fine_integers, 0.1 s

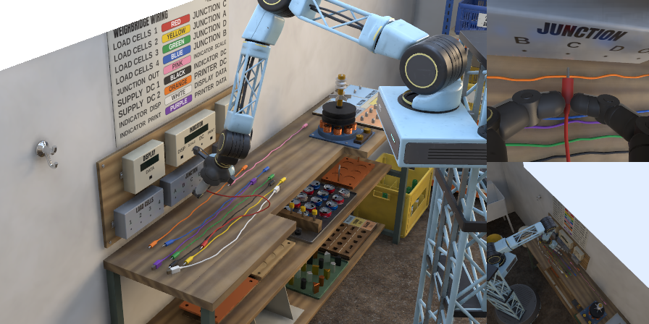R 683 -298 894, 36 -45 -81, -54 -81 21, 5, tips 0 -15 159, 30 98 175, 0 13 161, -30 108 170. Base. Camera 537 1766 2041, 1 -89 -45, -100 -1 1
68338,-29761,89432,26003,-6967,6932,456,0,-1520,15864,3034,9830,17529,0,1266,16129,-3034,10780,17041,0,0,0

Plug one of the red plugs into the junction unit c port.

68839,-29961,89548,26006,-6961,6933,0,0,40,14764,3034,9796,17546,0,-1037,14613,-3034,10813,17045,-5,0,-3
